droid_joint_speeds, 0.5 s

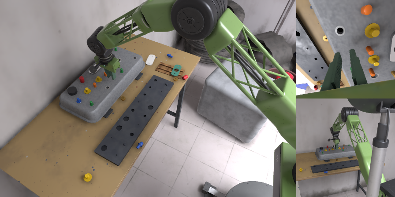R joints 10 51 77 -8 52 -85, 995 -186 117, -2 -10 -99, 99 -17 -1, 20. Torso joints 623. Camera 537 496 933, 23 -59 -77, -93 -36 0

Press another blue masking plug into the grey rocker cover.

[-0.29, -0.11, 0.46, -0.53, -0.10, 0.81, 0.81, 0.000]
